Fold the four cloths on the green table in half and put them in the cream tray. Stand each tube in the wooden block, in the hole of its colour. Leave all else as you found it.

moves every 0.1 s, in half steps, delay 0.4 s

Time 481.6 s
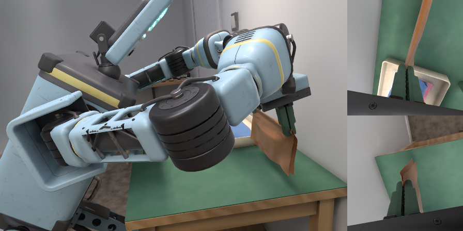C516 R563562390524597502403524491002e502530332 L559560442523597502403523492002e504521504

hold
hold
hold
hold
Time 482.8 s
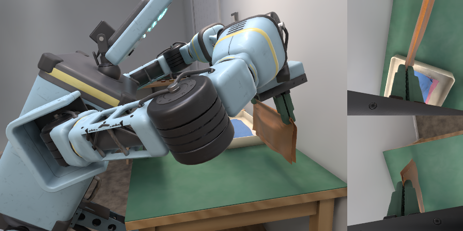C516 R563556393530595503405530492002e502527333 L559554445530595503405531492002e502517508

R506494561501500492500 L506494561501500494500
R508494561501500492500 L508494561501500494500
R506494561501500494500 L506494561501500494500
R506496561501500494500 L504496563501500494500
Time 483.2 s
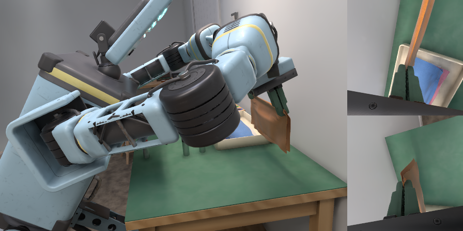C516 R565554405535594503407535492002e507525341 L561552457535593503407535493002e501516520

R506498563501500494500 L504498563501500494500
R503500565501500494500 L505500565501500494500
R503500565e511490551 L505500565500500496500
R503502565500500496500e509488553 L503502567500500496500e475502550
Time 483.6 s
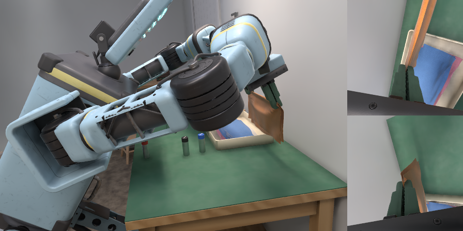C516 R566553419539592503408539492002e511523351 L562551470539592503408540493002e498517531

R503502565501500494500 L501502564500500496500
R501502564501500494500 L501500566500500496500
R503502565500500496500 L503502567502498496500
R503502565500500496500 L503502565502500496500
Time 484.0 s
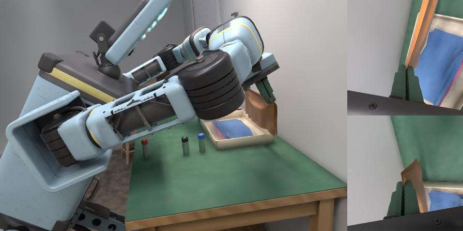C516 R567553432543590503410543493002e514522362 L563551484543590503410543493002e494519543

R503502565501500494500 L503502565500500496500
R503502565501500494500 L503502567501500494500
R501504564501500494500 L503502565501500494500
R502504559e495498554 L502504557500500496500
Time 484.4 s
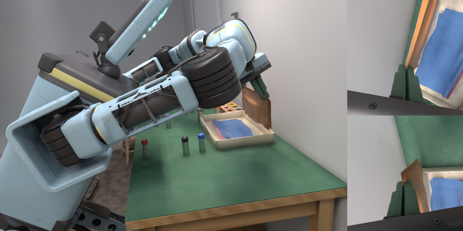C516 R568553446546589503411546493002e516520374 L564551498546589504412546493002e489520553

R503504547500500496500e493494546 L503506547
R504506537500500496500 L504508537500500496500
R505512529500500496500 L505512531
R506520521500500496500 L504518521
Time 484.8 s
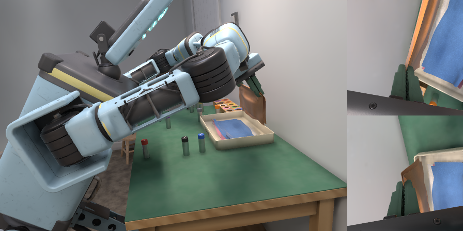C516 R569554460549587504413549493002e516521387 L565552512550587504413550493002e483523561

R507524511 L507522511500500498500
R506520503500500498500 L506522503500500496500
R504516500 L504518502
R502510500500500498500
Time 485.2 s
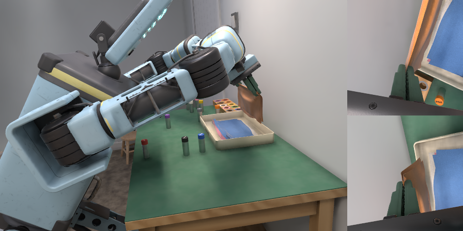C516 R570555469551586504414551493002e515521396 L565553521552586504415552493002e479526566

hold
L500500500
hold
hold
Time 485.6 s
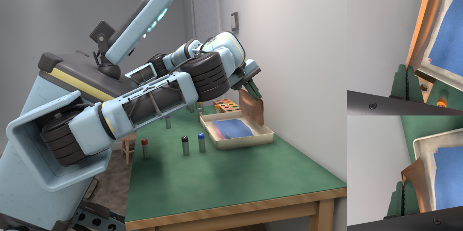C516 R571560470552585504415552493002e516523397 L567558522553585504416553494002e479528567

R500504500 L500506500
R498512498 L498514498
R496522498 L496524498
R494526495 L494530497
R492528495 L492530497e495506506
R490528495 L490530497
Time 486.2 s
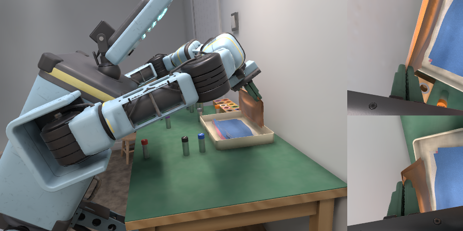C516 R571560471553585504415553493002e516524397 L567558522553585504416553493002e479528568

R486528497 L486528497
R482526498 L484528498500500502500
R482526498500500502500e503506492 L482526498
R480526496e503506490 L480526498
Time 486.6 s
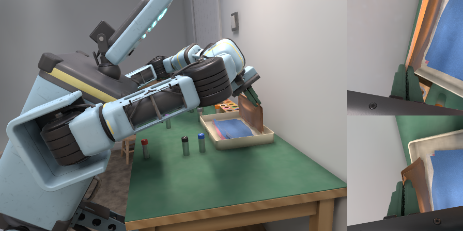C516 R570566470553585504415553493002e517526395 L566564522553585504416553493002e478530569

R478526496e503508490 L478524498
R478524498500500502500e503508492 L478526498500500502500
R480524498e503508494 L478526500
R480522498 L480522500500500502500
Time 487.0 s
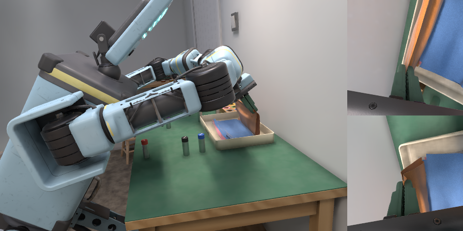C516 R566571469553585504415553493002e518528393 L562570521552585504415552493002e476532570

R478526498500500502500 L478526498
R478522498 L478522498
R476524496 L476522498500500502500
R476522496500500502500 L474522497
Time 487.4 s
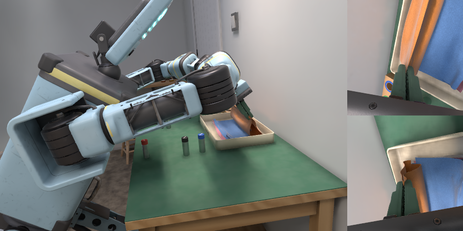C516 R562577469552586504415552493002e518530391 L558575521552585504415552493002e474534573

R474518497 L474520497500500504500
R472518497500500504500 L472518497
R472518497 L472516497
R472516497 L472516499502500502500
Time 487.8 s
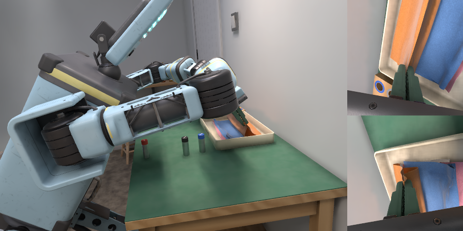C516 R557581468551586504414551493002e519532390 L554580520551586504414551493002e472537575

R476512498500500502500 L476512498
R484508496 L484508498500500502500
R492504497 L492506499e498494500
hold
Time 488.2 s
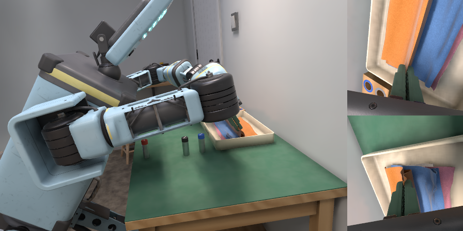C516 R551586468549587504413549493002e519534389 L547585520550587504413550493002e470538576

hold
hold
R498500500 L498500502
R496502500 L494500501
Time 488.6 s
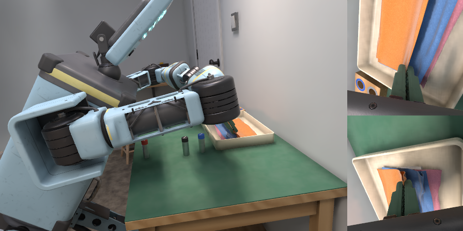C516 R547588467548588504413548493002e519535388 L543587519548587504413548493002e468539577

R494502499500502498500 L492500501
R492502499 L490500501500500498500
R492502499 L492500499
R494502499498500498500 L494500499
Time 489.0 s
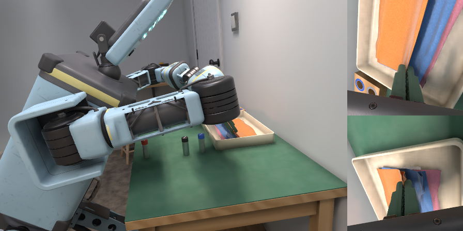C516 R547588467548588504413548493002e519535388 L543587519548588504413548493002e468538577

R496502500
Re498490500
hold
hold
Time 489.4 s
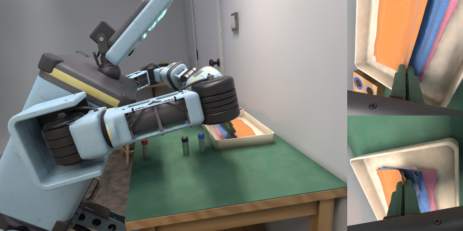C516 R545588467549587504413549494002e519535388 L541587519549587504413549493002e467539578

hold
hold
R500498500500500500518 L500500500500500500518
hold
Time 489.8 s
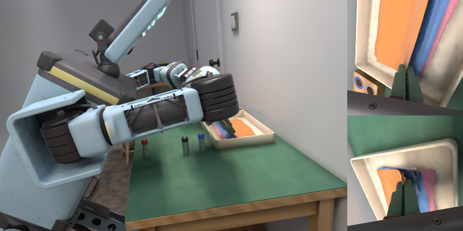C516 R545589467549587503413550493002e519534389 L541587519549587504413549493002e467538578

hold
hold
R498498500 L498496500
R494492499 L494492499
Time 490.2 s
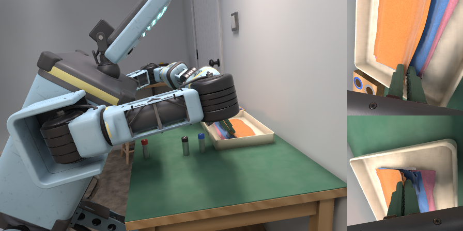C516 R545589467549587503413549493010e519534389 L541587519549587504413549493015e467538578

R490484499 L490484499
R486476499500500502500 L486476499
R484472498 L484472498500500502500
R484470498 L484472498
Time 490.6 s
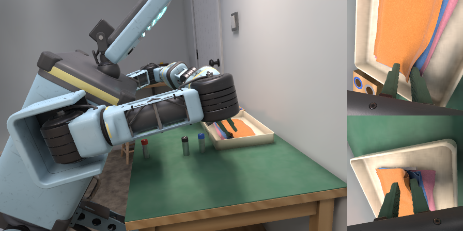C516 R545588467549587503413549493020e519534389 L541586519549587504413549493020e466538578

R484470498502500502500 L484472498
R484472496 L484472498500500502500
R480464496500500504510 L480462498500500504510
R472450497499498506500 L472448497499500506500
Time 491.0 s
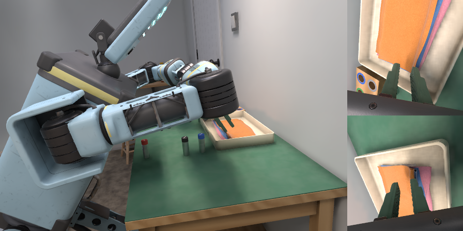C516 R542583467549587503413549493020e519532388 L538581519548587504413548493020e465536579

R466438499499498508513 L466438497499500508520
R464434496499500508500e488458503 L464434496499500508500
R468440497499500508505e488462503 L468440497499500508505e494472495
R474452495497500506500 L476454498
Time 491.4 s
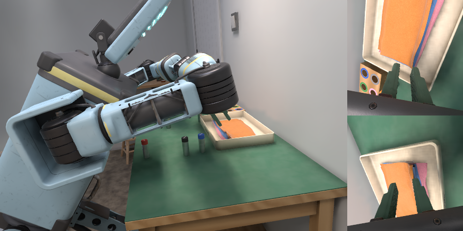C516 R538575466547588504412547494030e518528387 L534574518547588503412547493027e464534579

R484470498 L486470499502500504500
R494490499500500502500
hold
hold
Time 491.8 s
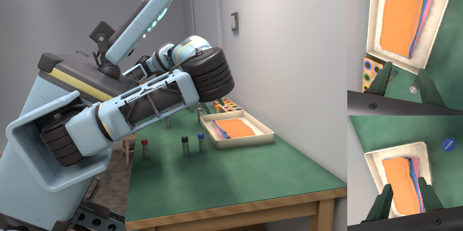C516 R531562466542591504409542493045e516521387 L526561518542591503410542493045e462529579

L500500500
R501498492 L498500496500504500500
R500498476500502502500 L497500488502510498500
R500496456500504504500 L496500479506518497500
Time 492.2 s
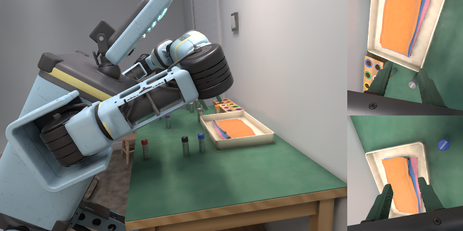C516 R529560466541591504409541493045e515519388 L525558518541591503409541493045e462527579

R501496436500506504500 L495500471509526495500
R502494426500506504500 L493500467511532495500
R502494424499506506500 L493500465511534495500
R502494424499508506500e491500429 L493500465511534495500
R502494424500508504500 L493502467511534495500
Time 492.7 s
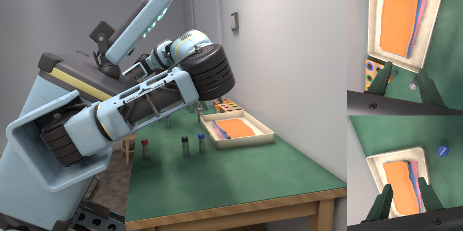C516 R529559461539592503408540494045e516519383 L525558515542591502409542501045e462526578

R502494424500506504500 L491500467511532495500e507490495
R502494424499506506500 L491500465511532495500
R502494424499508506500 L493500465511532495500
R502494424499508506500 L493502465511534495500
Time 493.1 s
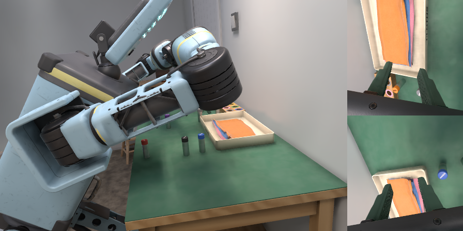C516 R530558444536593501407536499045e515520368 L523558508545589499414544526045e465526577

R502494424499506506500 L493502465511534495500
R502494422499506506500e469506432 L491502465511534495500
R500494424499508506500 L491500465509532495500
R500494426500508504500 L491500465511534495500
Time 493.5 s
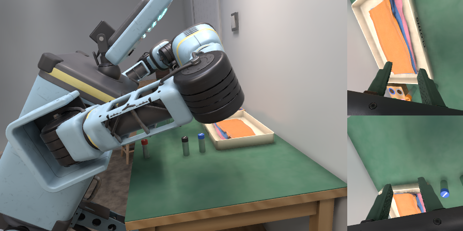C516 R530556428533594500406533504045e512522353 L522558501548587495425544549045e467524575

R499494430500506504500 L491504467511534495500
R499494432500506504500 L493506467511534495500
R499496436500508504500 L493506467511532495500e513494487
R496498437500508504500 L493506467511532495500e511490489
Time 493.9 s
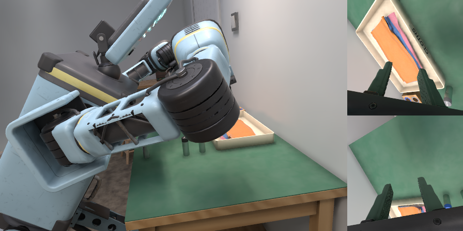C516 R530555411529596498405529509045e505524339 L520559493550586489442542570045e470524573

R494498441500508504500 L493506469511532495500e513498491
R492496445500508504500 L493508469511534495500e515502489
R491498449500508504500 L493510469511534495500
R491500453500506504500 L493512469511532495500
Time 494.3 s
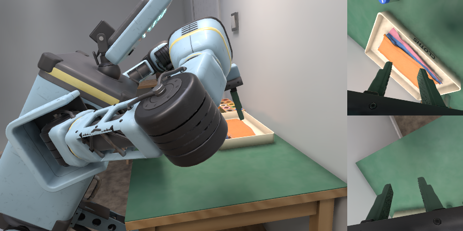C516 R530554397526597497404526513045e498527328 L518560486549585484463538585045e474523570

R491500455500506504500 L493512471509532495500
R491500455502508504500 L493514471511534495500
R488500457502508502500 L493514471511534495500
R488500457500508502500e466506474 L493514469511532495500
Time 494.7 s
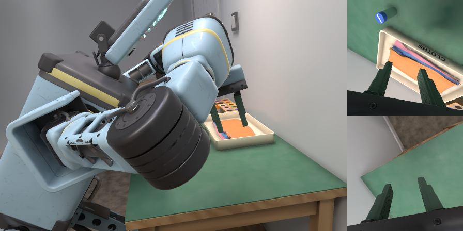C516 R528554385523597496405523519045e491529320 L517561479548585479487531594045e477523567

R488500457500508504500e468502479 L493514471511532495500
R488500459500508504500 L495514471511534495500
R488500459500508502500 L495514471511534495500
R488500457502508502500 L493514471511532495500e516500485
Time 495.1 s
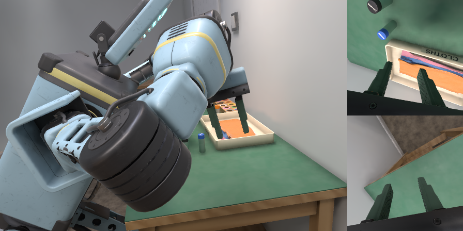C516 R526554375520598496405521524045e484532314 L515564473545585474512524596045e481524564

R486500456502508502500 L493514471511532493500e516498480
R486500456500506504500 L493514471511534493500e516500482
R488500459500506504500 L493514471511534495500
R490500459502508502500 L493514473511532495500
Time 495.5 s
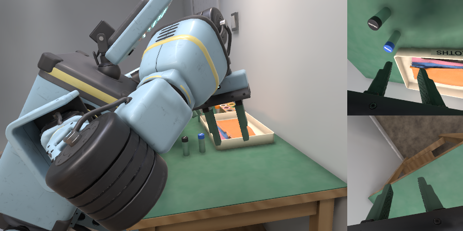C516 R524554367518598494406519529045e478533310 L514567467542586470533516593045e485525560

R490502463502508502500 L492512475508528497500
R491500469500506502500 L494510479506524497500
R494500481 L497506488504516498500
hold
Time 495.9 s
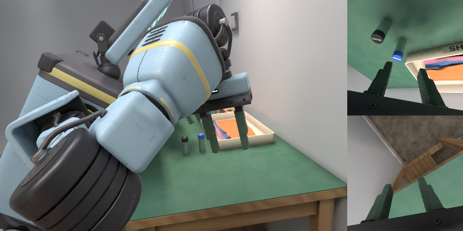C516 R521554357515599494408516534045e471535306 L512570460537587467558506581045e488525556

hold
hold
L504506498
L507512495500500498496
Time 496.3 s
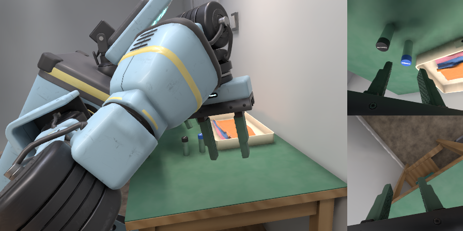C516 R519554350514599494409515539045e466537304 L511573456533588465572500570045e491526553

L511520491
L513526491500500500497
L513530491
L513528489
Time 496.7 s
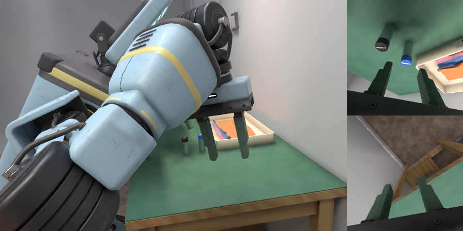C516 R519554350514599494409515538045e466537304 L512573456533588465572500570045e491526553

L511528489
L509528489e509510489
L507524493
L507516495
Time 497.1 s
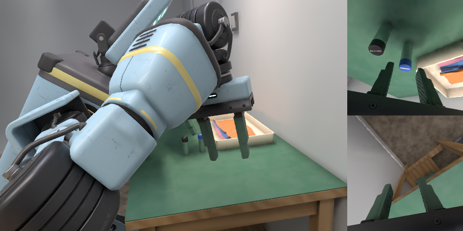C516 R519554350514599494409515538045e466537304 L514579454534588465572500570040e493529551

L504508496
hold
hold
L498500500500500500496
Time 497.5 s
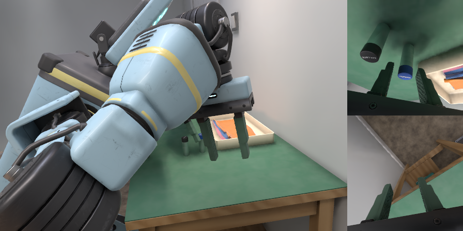C516 R519554350514599494409515538045e466537304 L516584452534588465572500570040e495532548

hold
L500500500500500500496
L500500500500500500496
hold
L500500500500500500496
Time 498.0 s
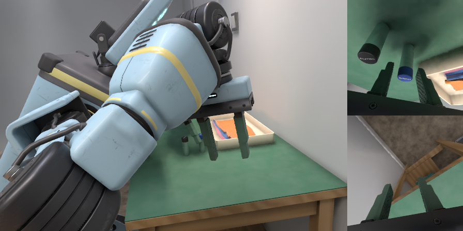C516 R519554350514599494409515538045e466537304 L517585452534588465572500570039e496533548

hold
L500500500500500500496
hold
L500500500500500500496
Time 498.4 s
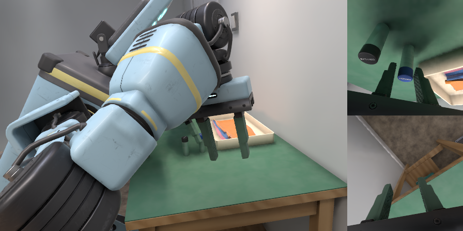C516 R519554350514599494409515538045e466537304 L517585452534588465572500570032e496533548

hold
L500500500500500500496
hold
L500500500500500500496
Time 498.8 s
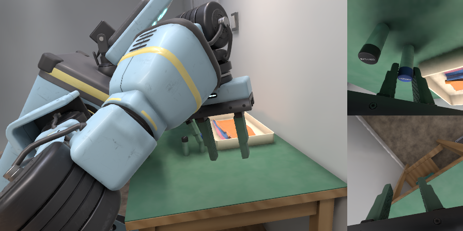C516 R519554350514599494409515538045e466537304 L517585452534588465572500570024e496533548

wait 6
L500488500
L500476500
L502460500
L502452502500498500500
L503446508500496500500
L507448515500494500500
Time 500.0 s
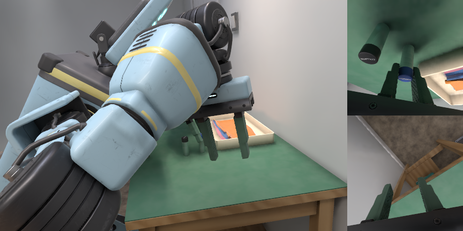C516 R519554350514599494409515538045e466537304 L517585452534588465572500570022e495532548

L517450532500490500500e478470518
L523452547500486502500
L528460557500482502500
L534468566502480500500
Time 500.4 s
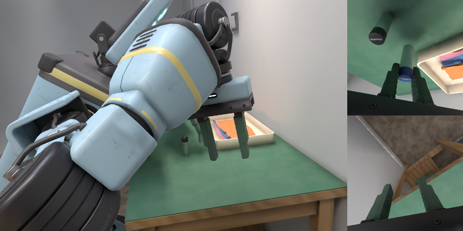C516 R519554350514599494409515538045e466537304 L517574452534588466571500571022e494527549

L537480570502478500500
L541490574500478500500
L544498579500476500500
L546500581500476500500e468508535
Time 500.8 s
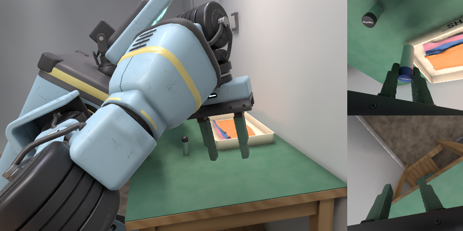C516 R519554350514599494409515538045e466537304 L521564461537588469563501577022e489523554

L546500581500476498500e469506531
L548500583502476498500e471510531
L548500583502476500500e475510526
L548500583500474500500e478506520
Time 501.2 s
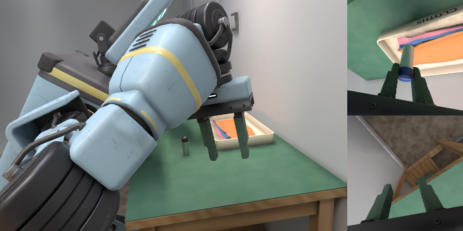C516 R519554350514599494409515538045e466537304 L530561477541588476550501587022e482525563

L546500583500474500500
L546500581500476500500
L546500583502476500500
L546500583502476500500
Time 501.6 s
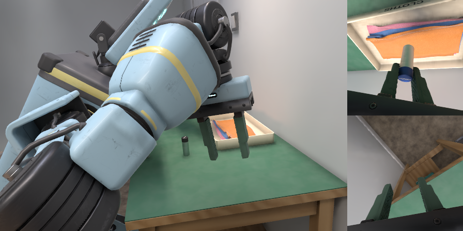C516 R519554350514599494409515538045e466537304 L540561495545588484534500594022e476526569

L546500583500476498500
L546502583500476498500
L544500581500476500500
L542500577502478500500e504498496
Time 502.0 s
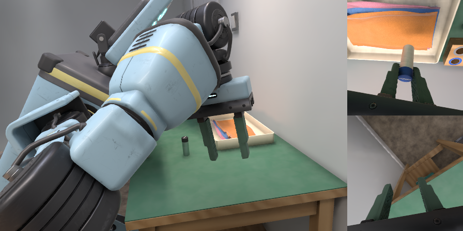C516 R519554350514599494409515538045e466537304 L550561513547588492516500599022e472528572

L538504564502480500500e502494496
L533508554500484498500e509502495
L530512545500486498500e509504495
L530518541500488500500e509508495
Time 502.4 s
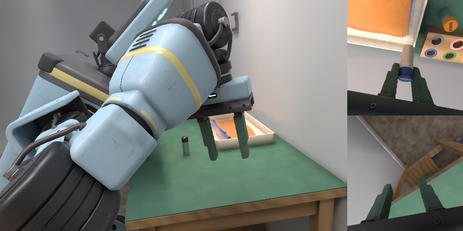C516 R519554350514599494409515538045e466537304 L560562531548588500498501600022e472530573

L527522533500490500500
L521530526500492500500
L513532515
L505532507
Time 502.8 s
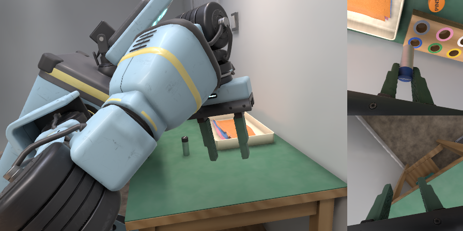C516 R519554350514599494409515538045e466538304 L568563543547588507485500599022e473530572

L500524504
L500518500
L500510498
hold
